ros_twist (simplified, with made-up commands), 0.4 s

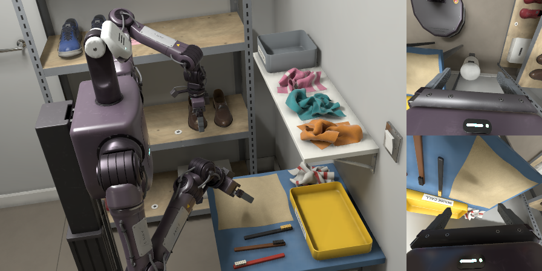R 401 13 127, 55 28 -79, -54 84 -7, 110. L 320 400 181, 0 0 -100, 0 100 0, 110. Base. Camera 240 -1187 1207, 4 82 -57, 99 -12 -9

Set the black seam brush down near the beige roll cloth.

right_twist: {linear: {x: -0.034, y: -0.153, z: -0.046}, angular: {x: -0.05, y: 0.46, z: -0.72}}
right_gripper: {position: 0.110}
left_twist: {linear: {x: 0.000, y: 0.000, z: 0.000}, angular: {x: 0.00, y: 0.00, z: 0.00}}
left_gripper: {position: 0.110}
cmd_vel: {linear: {x: 0.000, y: 0.000}, angular: {z: 0.000}}
